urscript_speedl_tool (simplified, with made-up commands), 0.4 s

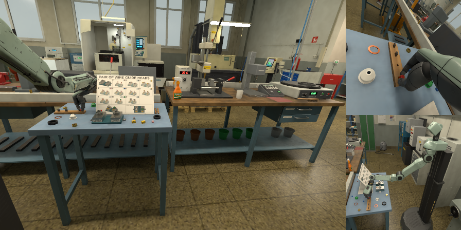R -652 426 1122, 0 100 0, -88 0 47, 1, tips 19 41 148, 22 70 150, 8 53 79, -13 50 71. Base. Camera 1320, 2 37 93, 100 -5 0

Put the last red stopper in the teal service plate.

speedl(in_tool([-0.003, -0.015, -0.058, 0.00, 0.00, -0.02]), a=5)
rq_move(255)
set_thumb([0.002, -0.001, 0.000])
set_index([0.001, -0.003, -0.002])
set_middle([0.000, 0.003, -0.001])
set_ring([0.000, 0.000, 0.000])
set_base([0.000, 0.000, 0.000])
